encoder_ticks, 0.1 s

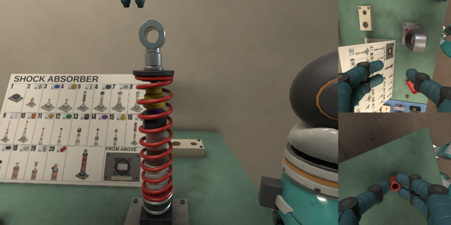R joints 95 21 -92 94 -98 72 68, 375 57 33, 1 -1 -100, -90 -44 -1, 8, tips 0 -15 146, 12 10 147, -12 12 147. L joints 109 94 -58 125 -60 109 -75, 316 300 394, 8 10 -99, -72 -69 -13, 33, tips 0 26 145, 12 -24 146, -12 -24 146. Torso joints 472. Base. Head 46 17. Camera 173 67 290, 67 69 -29, 72 -70 0
3127,2290,1001,3119,938,2865,2820,8,0,-15,146,12,10,147,-12,12,147,3290,3121,1389,3469,1360,3289,1191,33,0,26,145,12,-24,146,-12,-24,146,472,0,0,2048,2571,2239

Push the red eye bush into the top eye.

3127,2290,1001,3119,938,2865,2820,0,0,-7,142,12,4,145,-12,5,144,3290,3121,1389,3469,1360,3289,1191,33,0,26,146,12,-25,147,-12,-25,146,472,0,0,2048,2570,2239
